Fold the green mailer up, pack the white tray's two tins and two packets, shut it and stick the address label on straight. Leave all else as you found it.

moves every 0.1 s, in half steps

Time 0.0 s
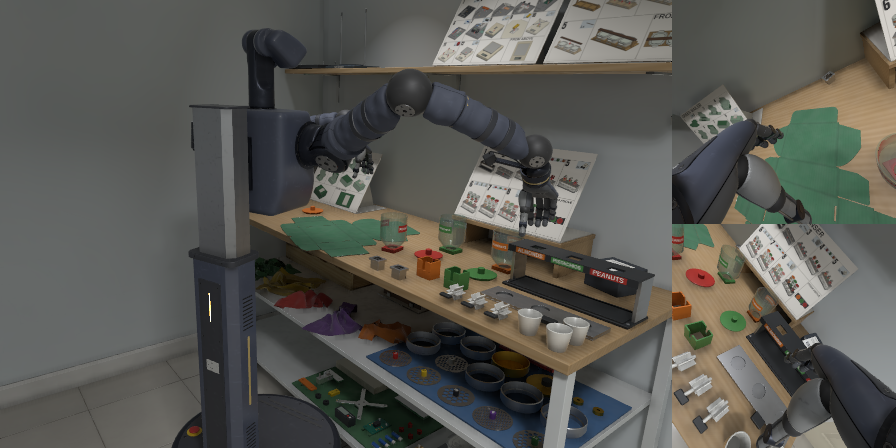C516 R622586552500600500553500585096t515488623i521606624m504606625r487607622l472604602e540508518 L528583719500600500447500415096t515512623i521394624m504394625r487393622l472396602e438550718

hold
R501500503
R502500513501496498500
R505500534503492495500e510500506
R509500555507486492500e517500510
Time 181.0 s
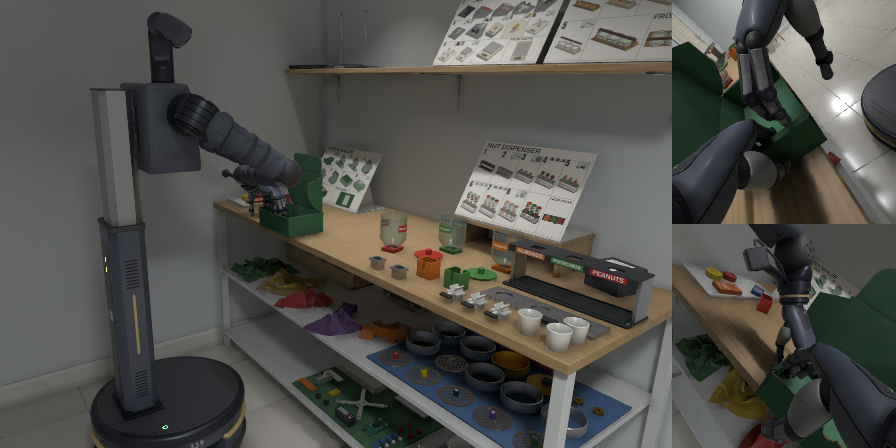C516 R427628756499596527548477585076t515502624i521594625m504592625r488592622l472594608e464575658 L438640778500600500442500581007t516448621i521426626m504426625r488426621l473413610e356559791

R505532499i500497500 Lt501495498r500501500l500497499
Ri500495500 Lt502493497i500502499r500501500
Ri499493501 Lm500502500
Ri499492501 Li500501500r500501500
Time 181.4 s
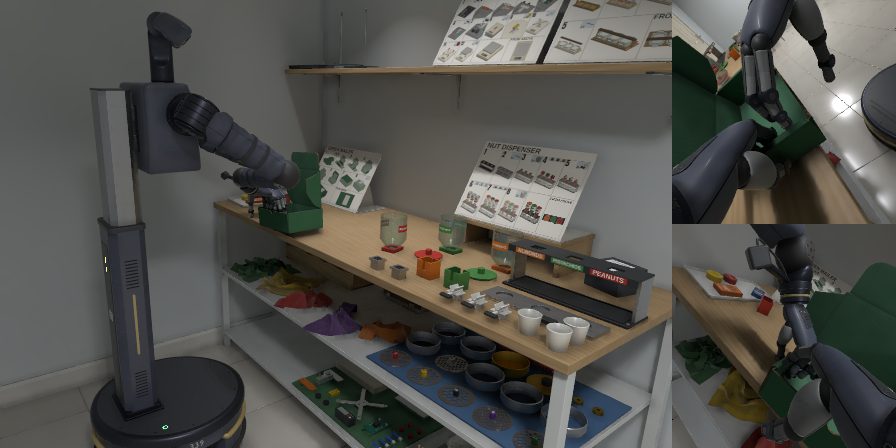C516 R426629756499596528548475584077t515502624i522597624m504592625r488592622l472594608e464576658 L437640778500600500442500581007t515448621i521426625m504426625r488426621l473412609e356559791

Ri498491502
Ri498490502
R508522498i498489502 Lt503490495i500503499r500502500
R508508498 L508502495t505479488i499509498m500504499r500503500l499499500
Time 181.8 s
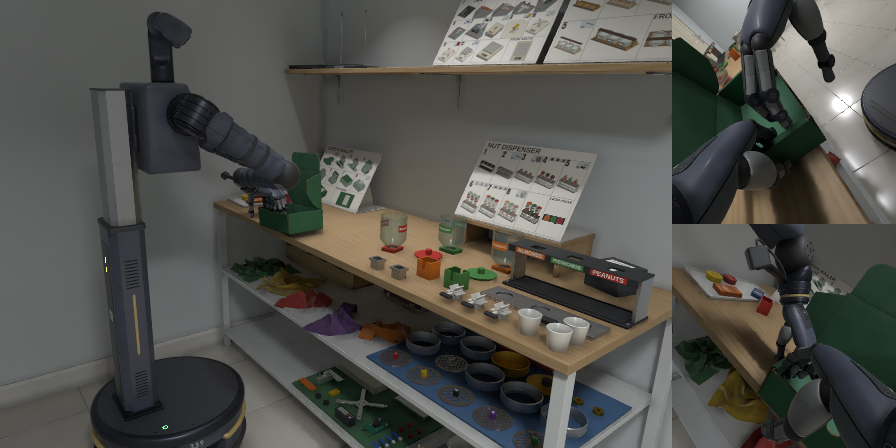C516 R426629756499596529548475584076t515502624i522595625m504592625r488592622l472594608e464576657 L437640778500600500442500581007t516448621i521426626m504426625r488427622l473411609e356559791

R507492500i498489501 L511502490t506471480i499514497m500507498r500504499l499500500
R502478501i499490501 L513500487t506471480m500508497r500505499
R500468500 L513498487i500514497
R503476499i501503500 L509498489t505474482i500517497l500501500
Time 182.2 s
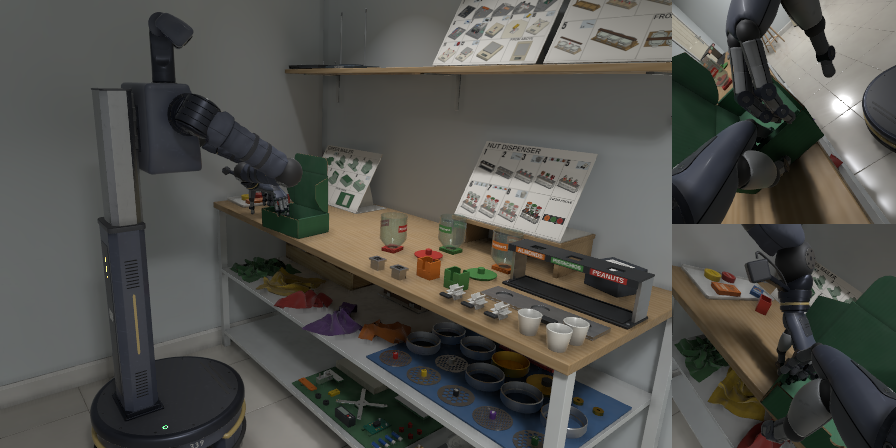C516 R427624756498597525549479585071t515502624i520584626m504592625r488592622l472594608e465573658 L440640775500600499442500582003t517444619i520425625m504426625r488428621l472411609e357559791

R501492498i501507499 L509498489502500501500i500518496r500504499
Ri501507499 Lm500508498l500501500
hold
R500500500 Li500519496l500502500
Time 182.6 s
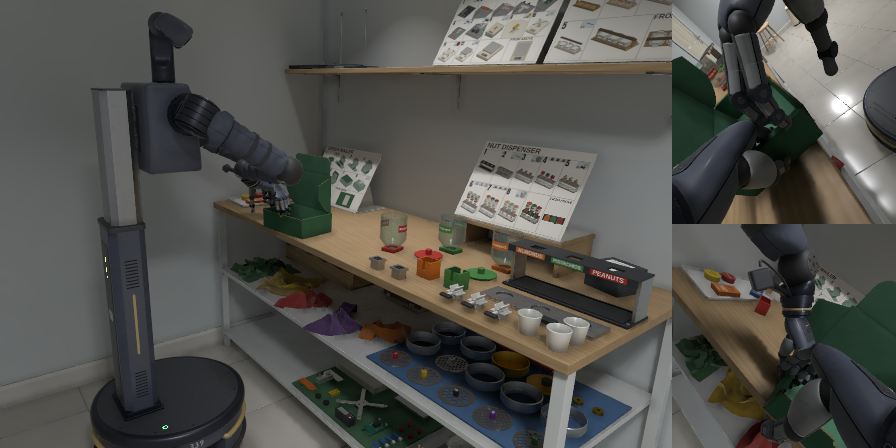C516 R427623756498597524549480585074t515502624i521591625m504592625r488592622l472594608e466573659 L441640774500600500442500582003t518443619i521424625m504427625r488429621l472413609e358559790

L498500499
Ri500501500
hold
Lt503474481r500503500l500501500
hold
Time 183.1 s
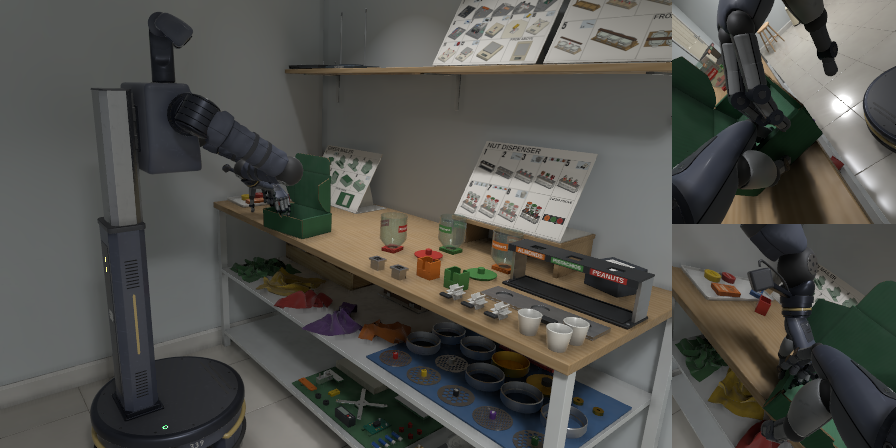C516 R427623756498597524549480585075t515502624i521592625m504592625r488592622l472594608e466573659 L441640774500600500442500582003t518443619i521424626m504427625r488429621l472415609e358559790

R499498497
R498498496e503494502 L498498499
hold
hold
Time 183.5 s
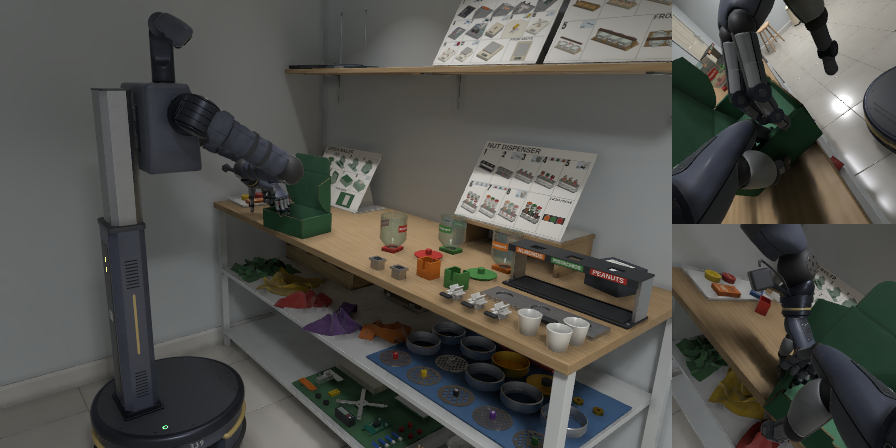C516 R427623755498597524549480585075t515502624i521592625m504592625r488592622l472594608e466572659 L441640774500600500442500582003t518443619i521424626m504427625r488429622l472416609e358559791

R492500505500508500500 L498500499500508500500
R486500508500516500500 L496500500500514500500
R483500509500518500500 L496500500500516500500t503474480r500504499l500501500e513496498
R483500509500516500500 L496500500502518501500
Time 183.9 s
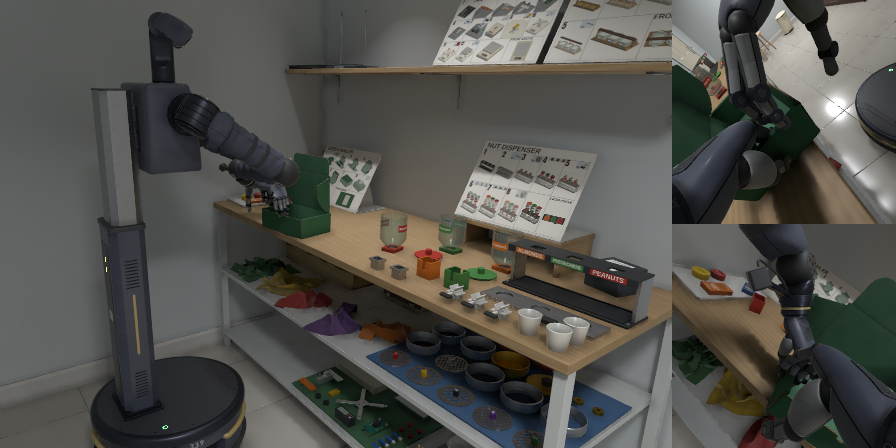C516 R424623757501597524558480579075t515502624i521592625m504592625r488592622l472594608e462575662 L440640774500600500451500587003t519443619i520424626m504427625r488431621l473416609e359559790

R487498506500512500500 L497500498502514501500t502474480r500502500
R492500502500510500500 L498500499501510503500i500521495r500500501l500501500
R495500501 L498500499r500498501
L500500500500502500500r500496501
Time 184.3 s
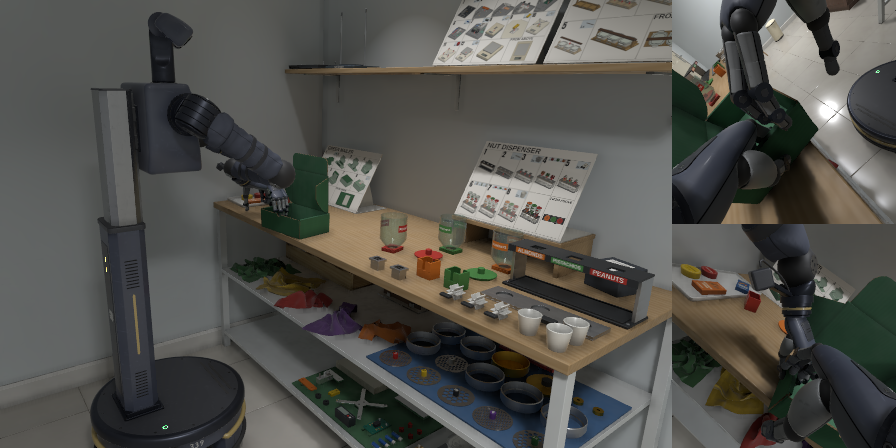C516 R423623757502597524562480576075t515502624i521592625m504592625r488592622l472594608e459576665 L439640774499600500456500590002t519442619i520423625m504428625r488431622l473417609e361559790

Lt501474481r500499500l500501500
hold
R500500500 Li501521496r500504499
Le496514495
Lt500474481r500501499l500501500e487528490
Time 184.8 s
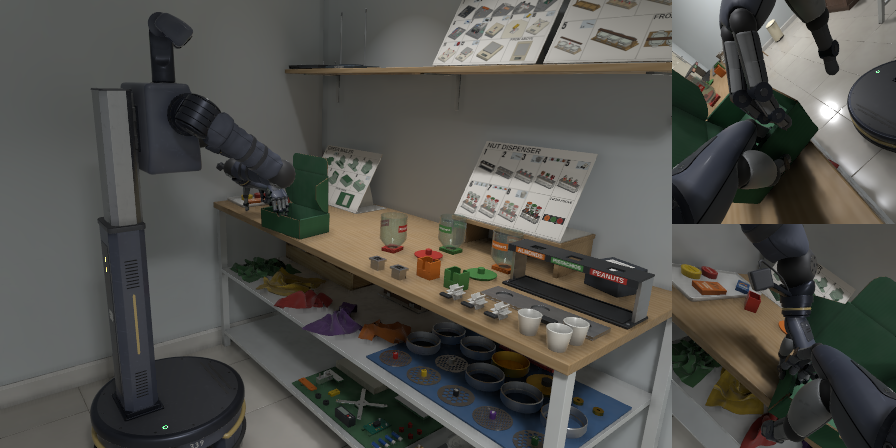C516 R423623758502597524562480576075t515502624i521592625m504592625r488592622l472594608e459576665 L439640774500600499456501590002t519442619i520423626m504427625r488432622l473418609e361561789

Lt500474480r500498500e488536486
Le489538484
Lr500502499l500501500e491538483
Lr500504499e493538480
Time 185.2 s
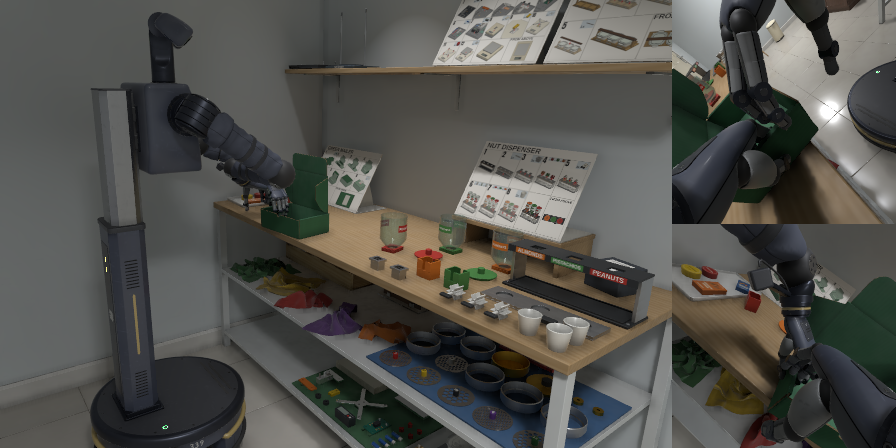C516 R423623757502597524562480576075t515502624i521592625m504592625r488592622l472594608e459576665 L439640774500600499456501590002t519442619i520423626m504427625r488431621l473419609e358569786

Le496538476
Le497538475
Lt499474480r500501500l500501500e499536474
Le500536472
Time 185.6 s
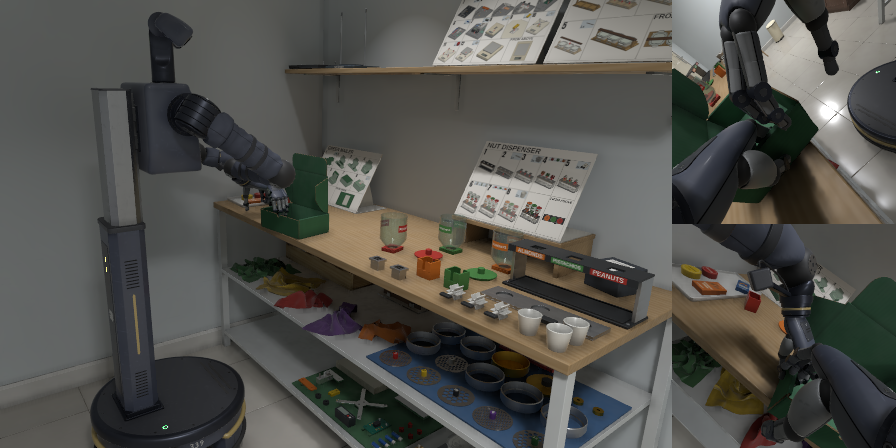C516 R423623757502597524562480576075t515502624i521592625m504592625r488592622l472594608e459576665 L439640774500600499456501590002t519442619i520423626m504427625r487432621l473420609e357577780

Le504536470
Le505534468
Le506528471
hold
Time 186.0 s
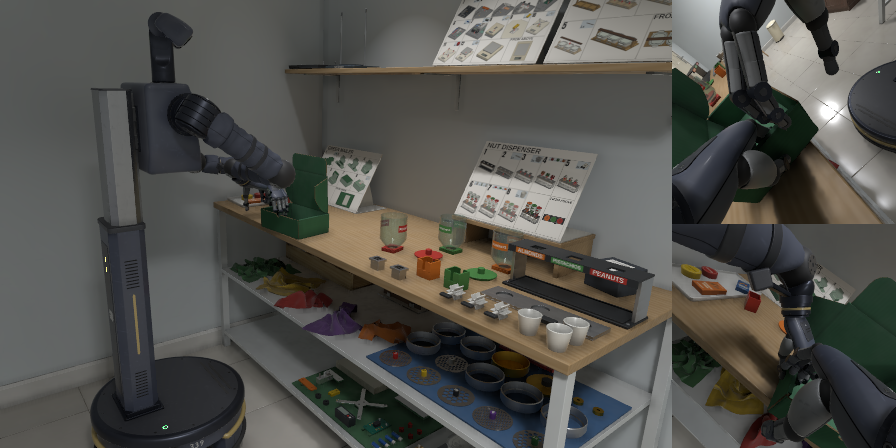C516 R423623757502597524562480576075t515502624i521592625m504592625r488592622l472594608e459576665 L439640774500600499456501590002t518442619i520423626m504427625r487432621l472421609e358585774

hold
hold
R537494478488502504500
R572488457476502509500e551464465
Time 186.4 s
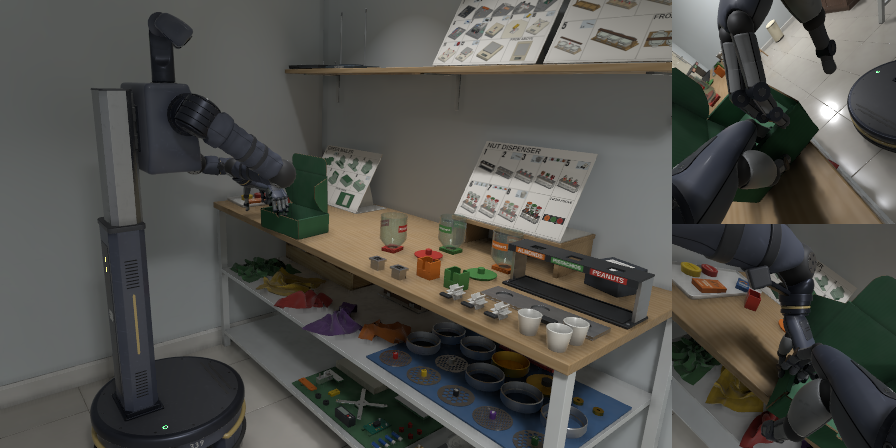C516 R425623756501598521563483576075t515502624i521592625m504592625r488592622l472594608e461575663 L439640774500600499456501590002t518442619i520423626m504427625r487432621l472421609e358585773

R589486449472502511500e558454458
R589486449472502511500e549458457 L501500498
R586484449472504511500e542460457
R582486453471504513500e536460463
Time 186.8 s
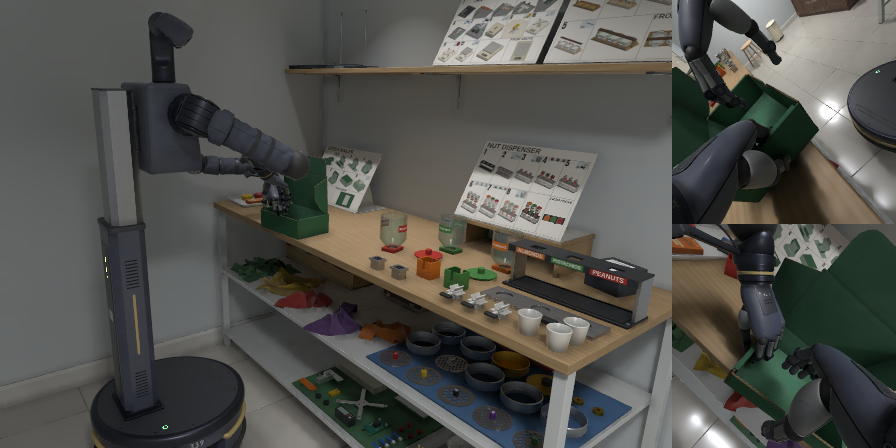C516 R445620743493600500565505576075t515502624i521592625m504592625r488592622l472594608e472566654 L439640774500600499456500590002t518442619i520423626m504427625r487432621l472421609e358585773

R580500464468502514500
R576514478470500515500 Lt498475481m501507499r500501500l500501500
R562534502473500519500
R548552522473500521500
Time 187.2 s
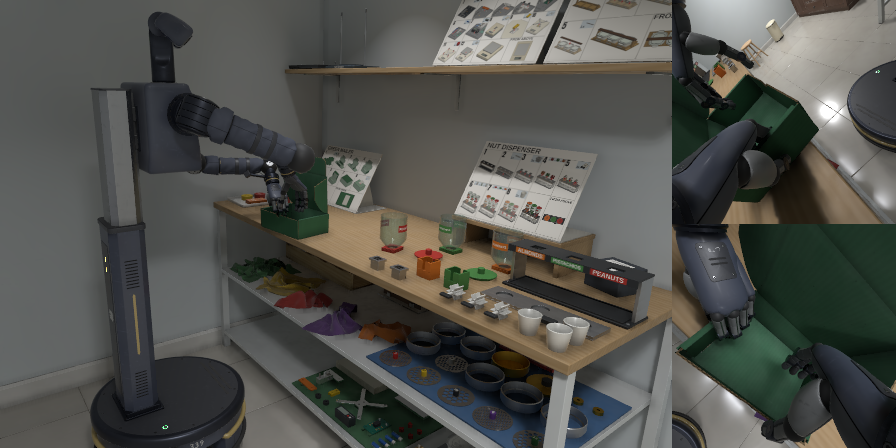C516 R460623738480595478563530571075t515502624i521592625m504592625r488592622l472594608e475561653 L439640774500600499456500590003t518442619i520423626m504427625r487431621l472421609e358585773

R536562533473500521500
R533566534476500521500
R523556521486500512500
R510540506 Lt499478484i500518496m500506498r501501500l500501500
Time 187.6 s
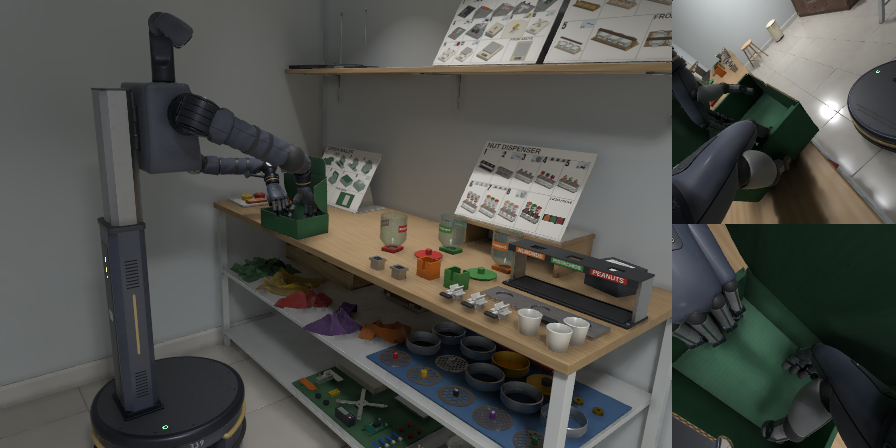C516 R466636744466586462557551565075t515502624i521592625m504592625r488592622l472594608e466564667 L439640774500600499456501590003t518442619i520423626m504427625r487431621l472421609e358585773

R504530500 Lt499490494i500508499m500503499r500501500
R501528498 Lt500501500i500499500m500499500r500499500l500499500
R499526497 Lt500502500i500498500m500498500r500498500l500497500
R499524495i501506500 Lt500502500i500497500m500497500r500496500l500496500
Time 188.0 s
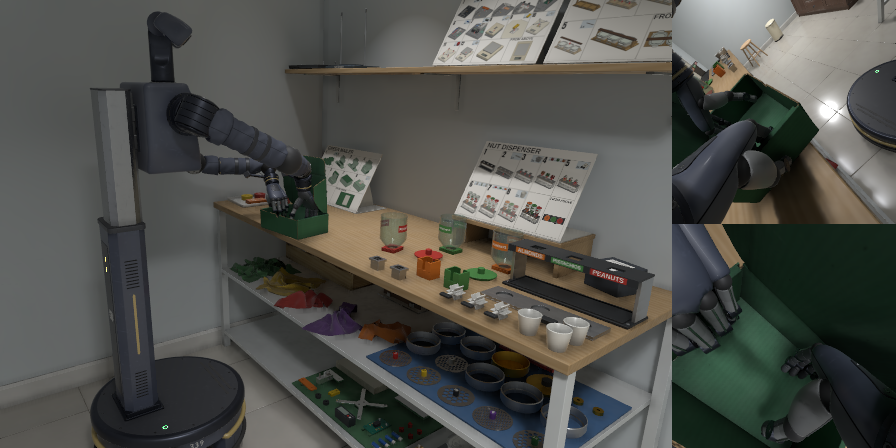C516 R467639745468588464558548566070t515502624i520586625m504589625r488592622l472594608e465566668 L439640773500600500456500590007t518445620i520421626m504425625r487430622l472421609e358585773

Ri501508500m500504501 Lt500503500i500496500m500496500r500495500l500496500
R498522492493500503500i502509500m500505501 L503500502t498523503i501490500m500490500r500490500l500493500
Ri502511500m500507501 L499476497500488500500t498540505i501484500m500483500r500484500l500487497
Ri502512499 L497448493500472500500t498539504i501486500m500485500r500486500l500488497
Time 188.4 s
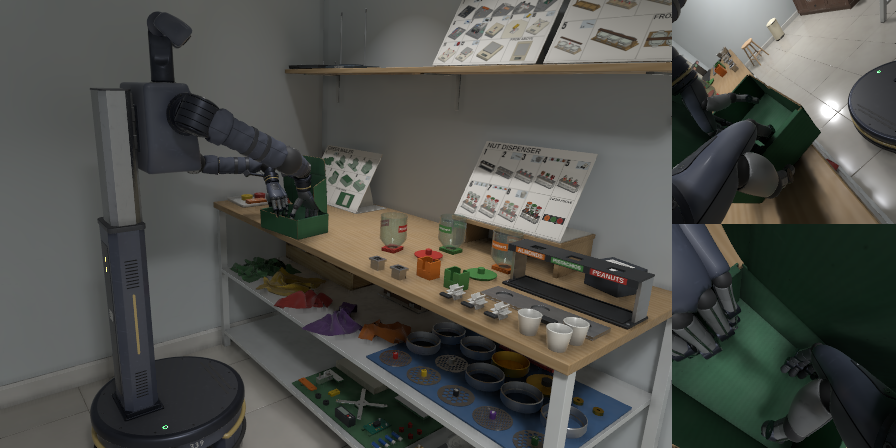C516 R468639745468588465558547566069t515502624i520585625m504587625r488592622l472594608e465566668 L439637773500600500453500588038t517465623i521410626m504415625r487419622l472411609e357585774

Ri502514499m500509500 L493436491499466502500t499526502i500494500m500493500r500493500l500494498
Ri502515499m500509500 L490434494499464502500t499512500i500502500m500501500r500499500
Ri502516499m500510500 L481442505495464504500t499505500i500506500m500505500r500501500l500502501
Ri502517498 L468452518491466507500i500507500m500506500l500503501
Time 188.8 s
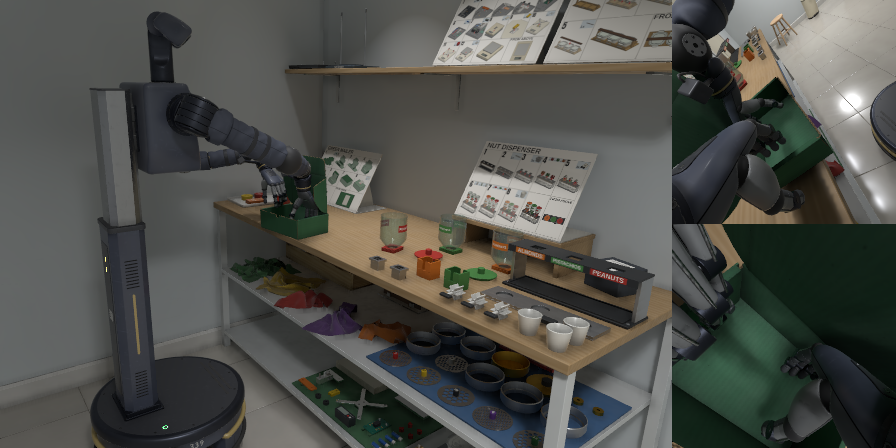C516 R467639745468588465558548566071t515502624i521586626m504589625r488592622l472594608e465566668 L435623772499600499431500572068t515491625i521407626m504409625r487412622l472405607e346585777

Ri502518498m499510500 L455464532489468510500i500506500l500504502
L449474539487470511500t500501500i500505500l500505502
R499524495i503519497m499510500 L458482543482470510500
Ri503520496 L471490541480470509500
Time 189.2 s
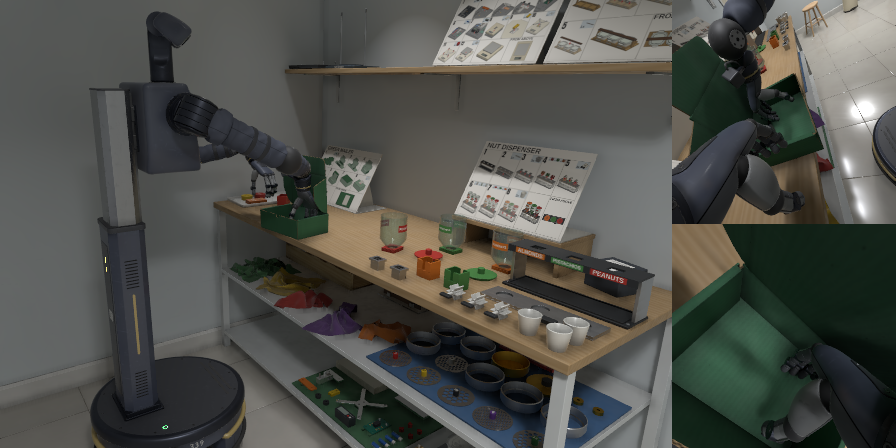C516 R467639745468588465558548566072t515502624i520587626m504591625r488592622l472594608e465566668 L425615778493599488416501554064t515492625i521413626m504413625r487413622l472411609e335582779

Ri503521496m499510500 L482496538480472509500
L488496535479472508500
Ri504522496m499510501 L491498534479472508500
Ri504523496 L492500533479472508500
